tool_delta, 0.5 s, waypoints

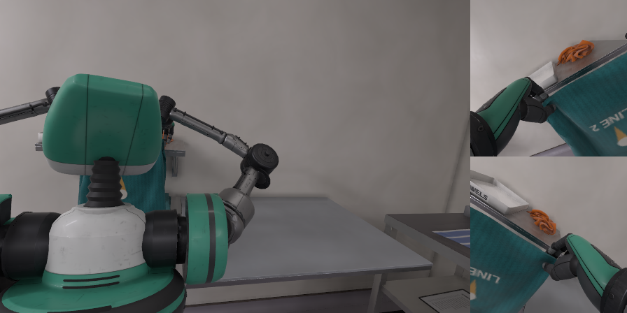R -277 156 933, -16 91 38, -21 -41 89, 3, tips 15 41 123, 22 59 126, 4 60 126, -13 54 123, -27 55 109. L -484 156 877, -3 90 44, 25 43 -87, 0, tips 19 -43 123, 16 -60 126, 4 -55 125, -13 -50 122, -27 -52 109. Base. Camera 1354, 2 19 98, 100 -9 0

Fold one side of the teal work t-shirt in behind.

R504502489504500500497t504529485i498481492m501490496r500499498l500500500 L498498489496500500500t501474486i504522491m501509496r500500500 B500500500
